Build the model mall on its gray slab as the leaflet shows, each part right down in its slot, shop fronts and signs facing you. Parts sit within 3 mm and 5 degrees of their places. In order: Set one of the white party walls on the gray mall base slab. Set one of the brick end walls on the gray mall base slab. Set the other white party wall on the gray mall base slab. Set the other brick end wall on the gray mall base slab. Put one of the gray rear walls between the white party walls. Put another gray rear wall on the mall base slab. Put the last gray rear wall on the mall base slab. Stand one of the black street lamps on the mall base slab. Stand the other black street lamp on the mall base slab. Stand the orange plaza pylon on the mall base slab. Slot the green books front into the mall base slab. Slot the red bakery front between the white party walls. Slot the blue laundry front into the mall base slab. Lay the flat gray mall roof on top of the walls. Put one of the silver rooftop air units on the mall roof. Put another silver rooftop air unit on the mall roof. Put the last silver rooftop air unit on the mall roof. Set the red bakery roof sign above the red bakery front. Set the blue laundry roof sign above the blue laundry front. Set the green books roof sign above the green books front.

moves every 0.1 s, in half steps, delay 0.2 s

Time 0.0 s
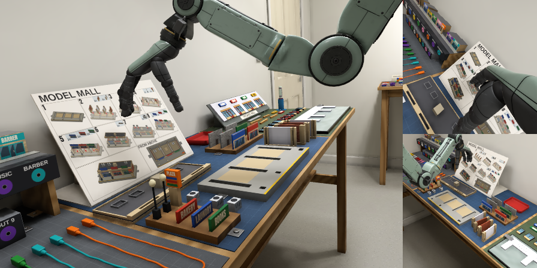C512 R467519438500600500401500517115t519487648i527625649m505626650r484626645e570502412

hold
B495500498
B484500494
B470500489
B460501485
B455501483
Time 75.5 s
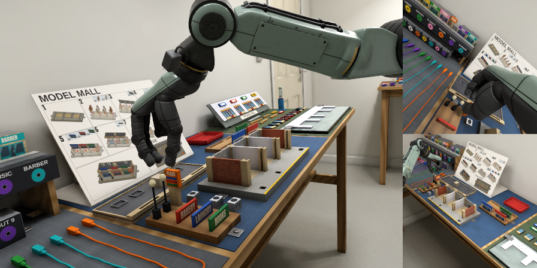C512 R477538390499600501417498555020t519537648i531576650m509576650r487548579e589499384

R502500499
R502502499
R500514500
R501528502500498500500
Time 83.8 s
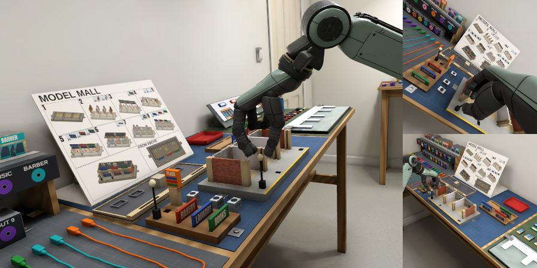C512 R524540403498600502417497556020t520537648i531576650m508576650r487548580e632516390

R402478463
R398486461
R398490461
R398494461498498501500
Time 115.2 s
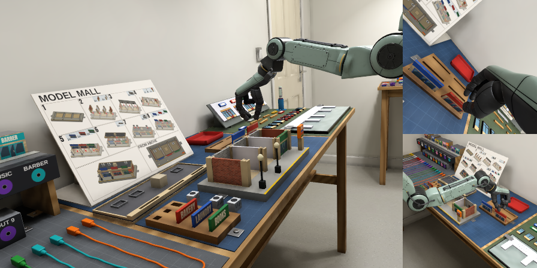C512 R543545525510597524416496555014t519539649i531573650m509573650r487549580e616503431

R503532501
R501536502
R500534500
R500526500
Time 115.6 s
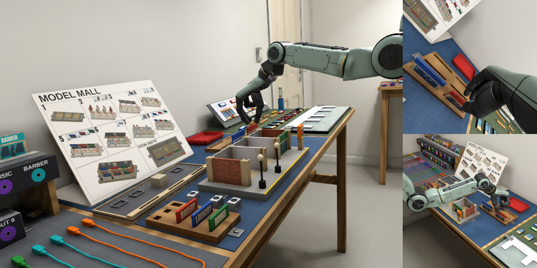C512 R543551525511597524416496555014t519539649i531573650m509573650r487549580e616503430

R500516500
R500504500
hold
Rt500503500i499497500m500498500
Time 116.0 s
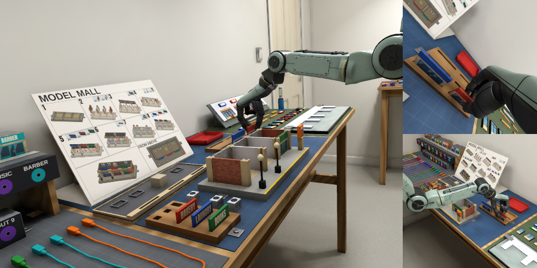C512 R543555526510597524416496555014t519539649i531573650m509573650r487549580e616503430

Rt500506500i499494500m500495500
Ri500493500
Rt500505500i500493500m500495500
Rt500505500i500494499m500495500
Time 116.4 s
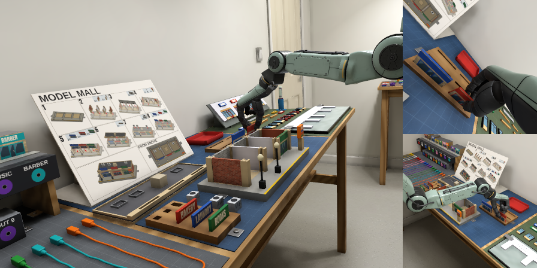C512 R543555525510597524416495555005t519544649i531568651m509569650r487549580e617503430

Rt500501500i500498499m500495500
Rt501505498i499496498m499499499
Rt501510496i499494498m499498498r500500497
Rt502515495i498492498m499496497r500500496
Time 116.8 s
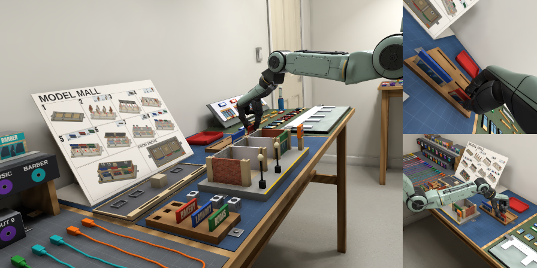C512 R543555525510597524416495555002t519544649i531565650m508566650r487549580e617503430

hold
Ri498492497r500500497
Rr500500497
Rr500500497
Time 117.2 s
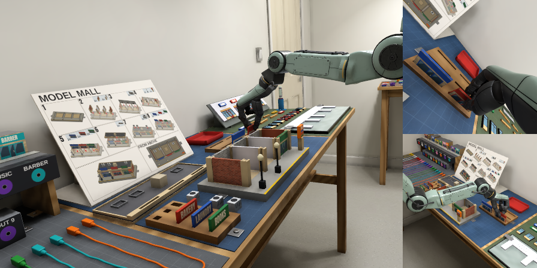C512 R543555525510597524416495555000t519546649i531564651m508566650r487549576e617503430

Rr500501497
Rr500501497
R500496500
R500480500r500501497
R501462497
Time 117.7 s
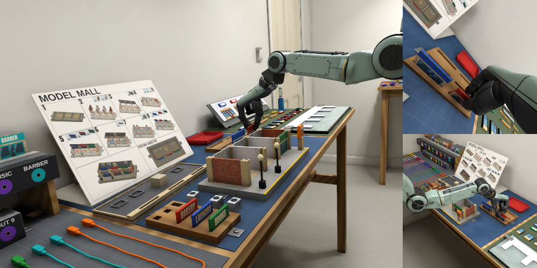C512 R543555525510597524416495555000t519546649i531565651m508566649r487550571e617503430

R499446484
R498438468r500501498
R497440444
R498448423
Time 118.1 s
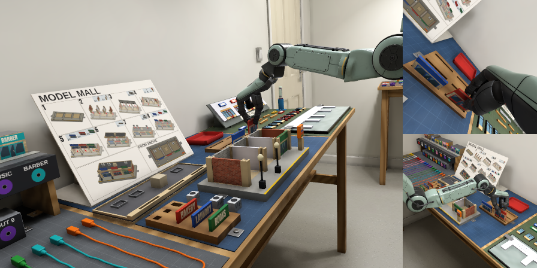C512 R543546523510597524416495555000t519546649i531564650m508566650r487550569e617504428

R497454411500500500500
R497458407
R496464405500500500500
R495472403
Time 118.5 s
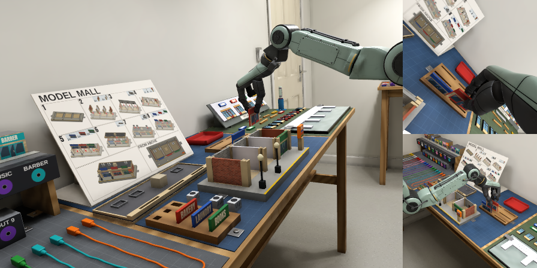C512 R543534506510596525416494554000t519546649i531564650m508566650r487551567e620509418

R495482401
R496492398
R498498397500500500500
R496502395
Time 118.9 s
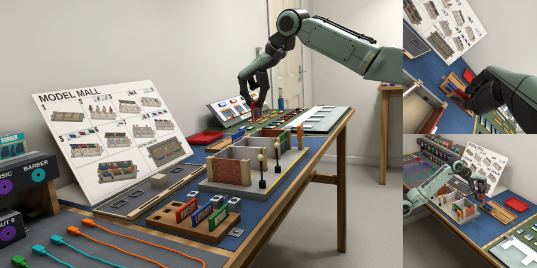C512 R542529485509596525416494554000t519546649i531564650m508566650r487551567e624513407

R496504395
R496508398498500501500
R495510401
R496510405500498500500
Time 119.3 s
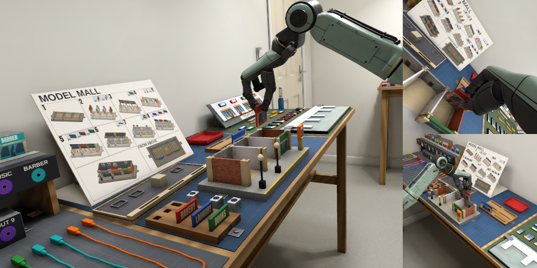C512 R541529462509596526416493554000t519546649i531564650m508566650r487551567e632515397

R498510423
R499512443
R498510471
R498510489
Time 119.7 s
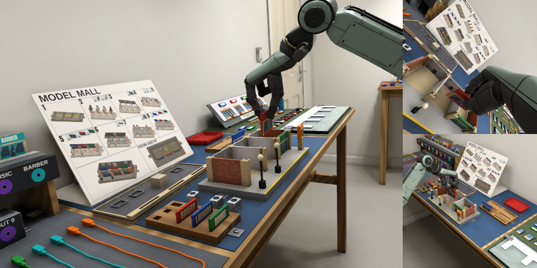C512 R540531443508596527416492554000t519546649i531564650m508566650r487551567e637516393

hold
hold
hold
R499500503496506500500
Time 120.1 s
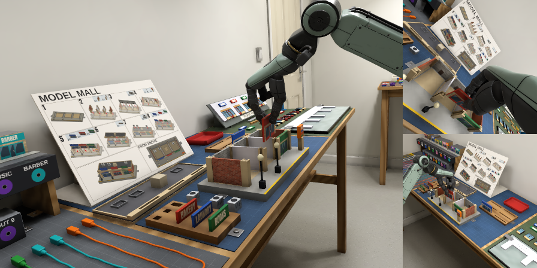C512 R540533441508596526416493554000t519546649i531564650m508566650r487551567e638516392

R498504504494512499500
R498510504
R498514501
R500514500
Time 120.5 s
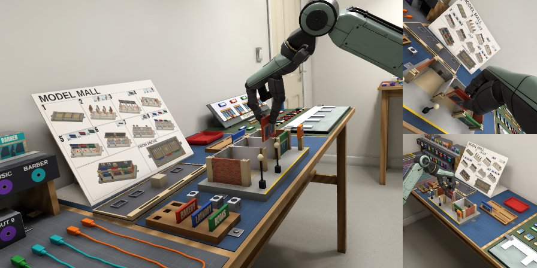C512 R540534441510597523419494558000t519546649i531564650m508566650r487551567e636516393

R502514499
R502516499
R500516500
R500510500
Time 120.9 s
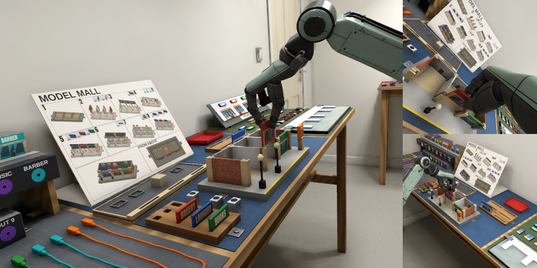C512 R540537441510597523419494558000t519546649i531564650m508566650r487551567e637516392

hold
hold
R500512500
R500526500
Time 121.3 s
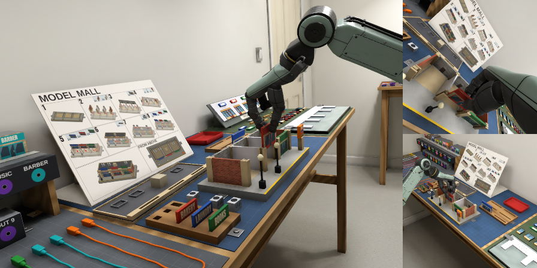C512 R540539441510597523419494558000t519546649i531564650m508566650r487551567e638516392

R500536500
R500540500t501514495i498492497
R500538500
R500534500
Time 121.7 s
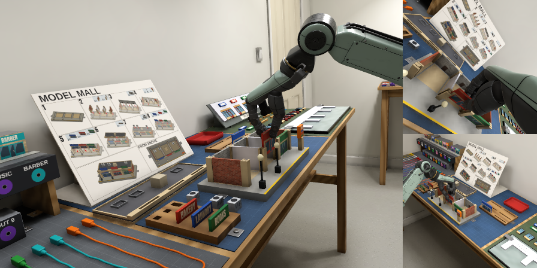C512 R540545441510597523419495558000t519546649i531564650m508566650r487551567e640516392

R500524500
R500512500t501510497i498494498m500496498
R500504500t500503499i499498499m500499499
Rt500499500i500501500m500501500
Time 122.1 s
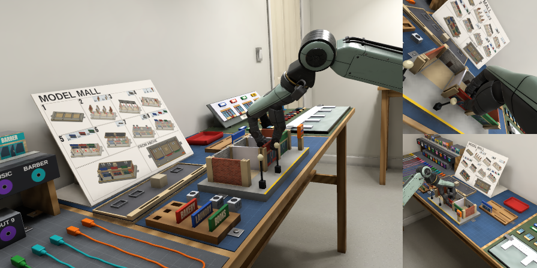C512 R540551441510597523419494558000t519546649i531564650m508566650r487551567e642516391

hold
Ri500501500m500501500
Rt500499500i500501500m500501500
Rt500497500i500503500m500503500
Rt501494500i500507500m500505500r500499504
Rt501496500m500504500r500497507
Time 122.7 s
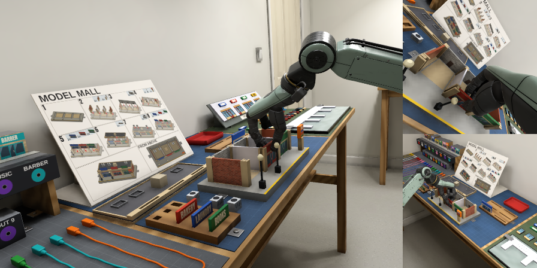C512 R540551441510597523419494558005t518543649i531566651m508568650r487551567e642516391

Rt501499500i500504500m500502500r500498509
R500498500r500499507
R500480500r500500505
R498458501r500500503
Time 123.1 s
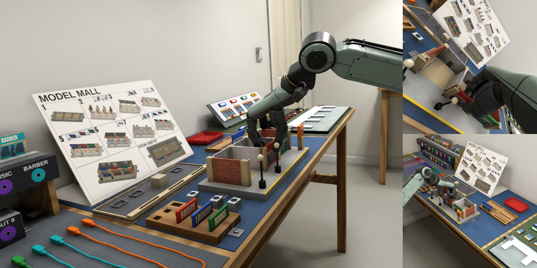C512 R540552441510597523419494558014t519540649i531573650m508572650r487549575e642516391

R496444512
R494444528r500500501
R488456555
R483474580
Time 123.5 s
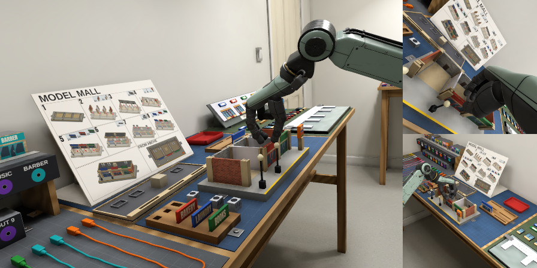C512 R539542443510597523419494558013t520540649i531573650m508572650r487549579e637516393

R481488596500498500500
R478496602
R477500605502498499500
R477504605502498499500
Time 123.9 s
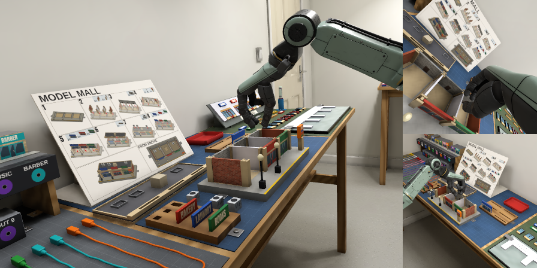C512 R535537461510597523418495557013t520540649i531573650m508572650r487549579e627514400

R476510603502498499500
R478516602502498499500
R480520594
R481524581501498502500
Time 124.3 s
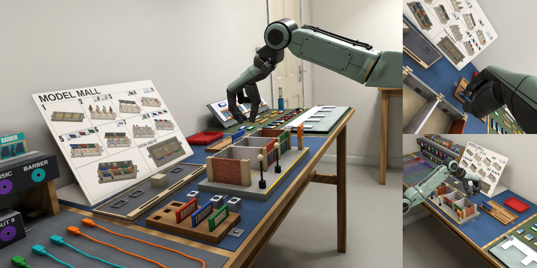C512 R530539484511597523417496556013t520540649i531573650m508572650r487549579e617510412

R488524555
R493522530
R498514511503500501500
hold
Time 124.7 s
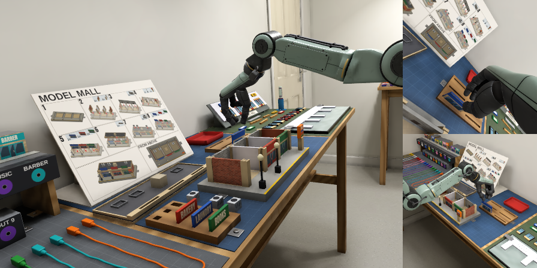C512 R527544500511597523417496555013t520540649i531573650m508572650r487549579e612506419

hold
hold
R499512498
R497522499500498500500
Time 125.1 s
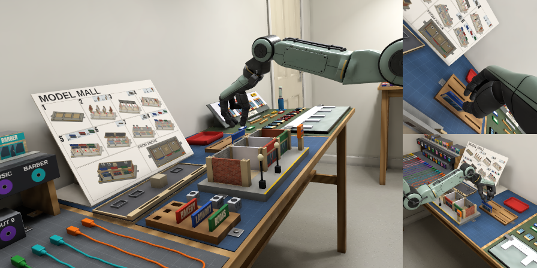C512 R527545501511597524417496555013t520540649i531573650m508572650r487549579e613506419

R499532498
R500536500
R500536500
R500528500
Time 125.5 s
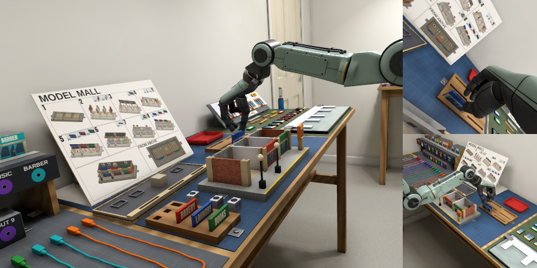C512 R527550500511597524416496555013t520540649i531573650m508572650r487549579e613507418

R500516500
hold
hold
Rt500502500i500497500m500499500
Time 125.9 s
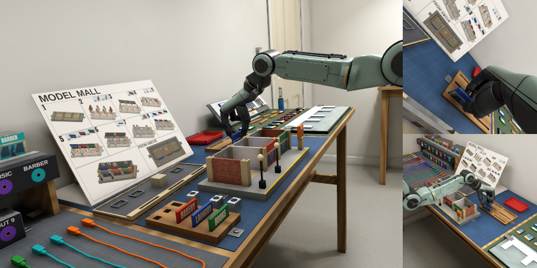C512 R527555501511597524416496555013t520540649i531573650m508572650r487549579e613507418

Rt500505500i500493500m500495500
Rt500505500
Rt500505500i499493499m500495500
Rt500505500i499494499m500495500
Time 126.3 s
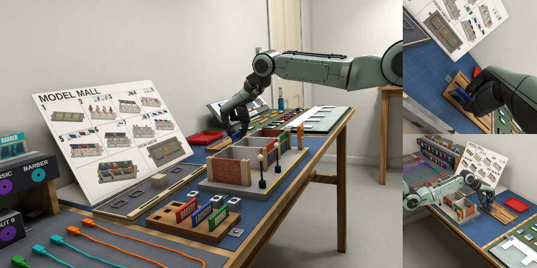C512 R527555501511597524416496555005t520544649i531567651m508568650r487549579e613507418

Rt500500499i500498500m500495500
Rt500504498i500498499m500499499
Rt501509497i499496498m500498498r500500498
Rt501515496i498494498m500497498r500500496
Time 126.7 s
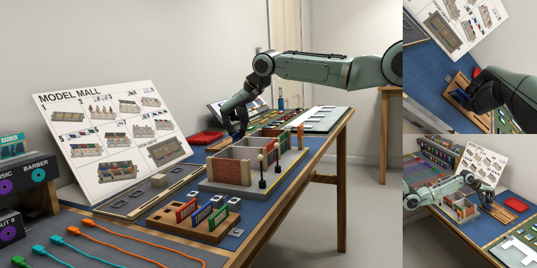C512 R527555501511596524416496555003t520543649i531565651m508565650r487549579e613507418

Rt501515496i498493498m499495498
Rt501513496i498492497r500500496
Rm499494497r500500497
Rr500500497
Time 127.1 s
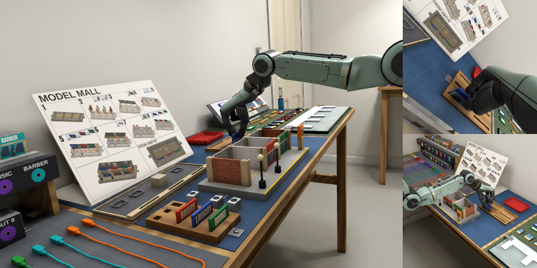C512 R527555501511597524416496555000t519546649i531565651m508566650r487549575e613507418

Rr500501497
hold
R502496499r500501497
R500478500
R501458497r500501497
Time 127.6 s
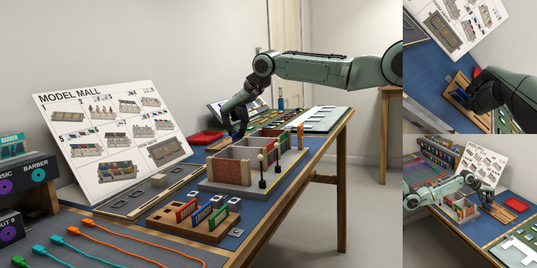C512 R527555501511597524416496555000t519546649i531565650m508566650r487550571e614507418

R500442486
R499434469
R499438443500500500500
R500446419
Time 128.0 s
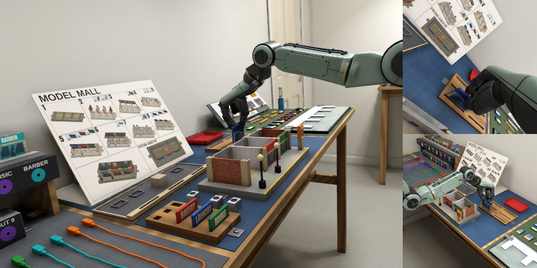C512 R527545498510596524416495555000t519546649i531565650m508566650r487551568e613507417

R499454406500500500500
R500458400
R499466396500500500500
R498476394
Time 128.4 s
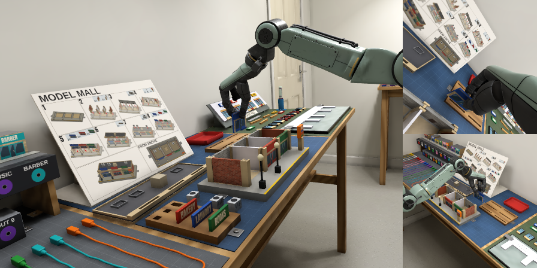C512 R527533481509596525416494554000t519546649i531565650m508566650r487551568e616510409

R499488391
R499496388500500500500
R499502388
R499506388
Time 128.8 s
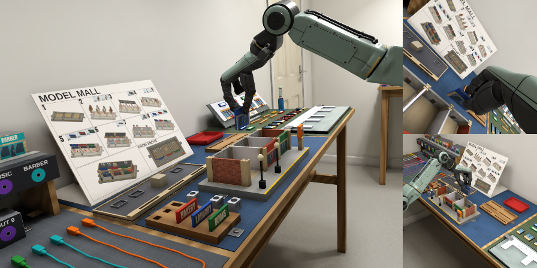C512 R526529454509596526416493554000t519546649i531565650m508566650r487551568e621513399

R499508388498498501500
R498510394
R499512410
R499512432
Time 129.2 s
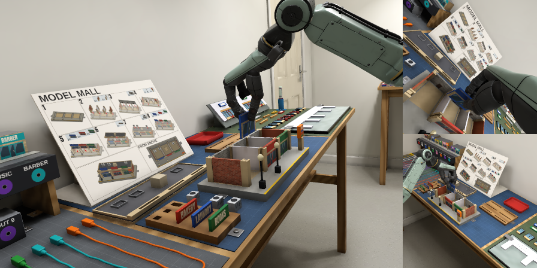C512 R526530430508596526416492554000t519546649i531565650m508566650r487551568e626514392

R500512460
R501510483
R500506496500500500500
hold
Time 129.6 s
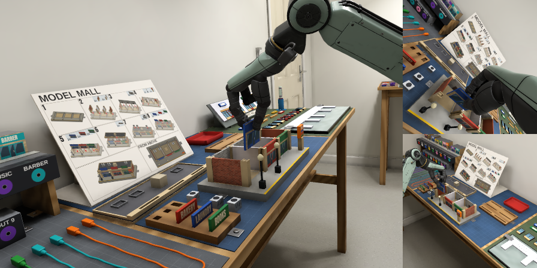C512 R526532420508596526416492554000t519546649i531565650m508566650r487551568e628515390

hold
hold
R498502501496502498500
R497506502495504496500
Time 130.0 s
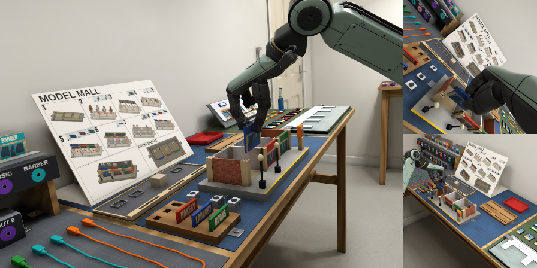C512 R526533420508596526416492554000t519546649i531565650m508566650r487551568e628515390

R498510501498504497500
R500514500499502498500
R500516500
R500516500
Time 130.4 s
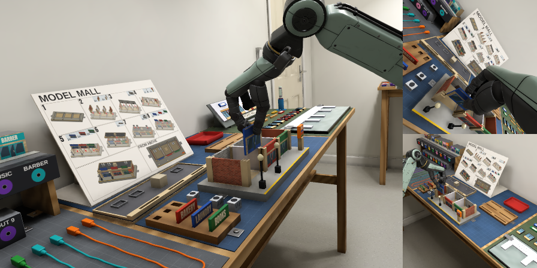C512 R526535420511597524417495556000t519546649i531565650m508566650r487551568e626515390

R500514500
R500514500
hold
hold
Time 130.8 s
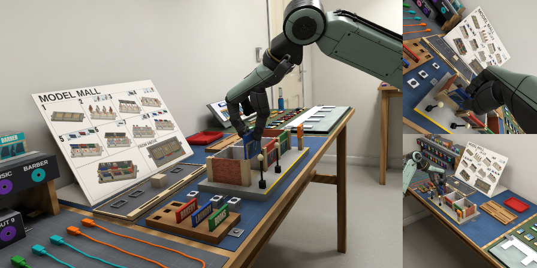C512 R526539420511597524417496556000t519546649i531565650m508566650r487551568e627515390

R500500500
hold
R500502500
R500512500
R500524500
